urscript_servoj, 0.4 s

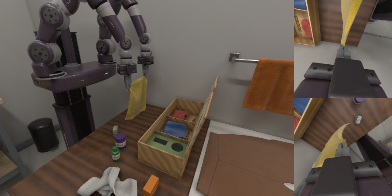R joints -43 28 7 114 0 30 75, 326 62 274, 1 0 -100, -53 -85 0, 4. L joints 15 9 18 129 1 24 -106, 325 259 291, 1 0 -100, -100 0 -1, 3. Torso joints 841. Base. Camera 793 -530 532, -46 79 -41, 87 50 -1
servoj([-0.7582, 0.4924, 0.1253, 1.9925, -0.0043, 0.5244, 1.3166]) # right
rq_move(245) # right
servoj([0.2611, 0.1571, 0.3140, 2.2462, 0.0141, 0.4158, -1.8432]) # left
rq_move(247) # left
set_torso([0.841])
set_base([0.000, 0.000, 0.0000])

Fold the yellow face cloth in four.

servoj([-0.7634, 0.5219, 0.1471, 1.9880, 0.0090, 0.4740, 1.3641]) # right
rq_move(252) # right
servoj([0.2618, 0.1677, 0.3280, 2.2495, -0.0058, 0.3872, -1.8256]) # left
rq_move(255) # left
set_base([0.000, 0.000, -0.0002])
